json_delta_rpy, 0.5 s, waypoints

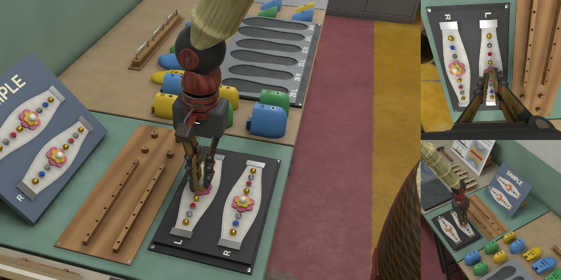R 535 -111 46, 1 0 -100, 100 -5 1, 11. Camera 362 523 651, 19 -77 -62, -97 -23 0

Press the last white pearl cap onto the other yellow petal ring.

{"arm": {"position": {"x": -1.3, "y": 0.5, "z": -14.9}, "rotation": {"roll": 0.1, "pitch": 0.0, "yaw": 0.0}, "grip": 0.00}}
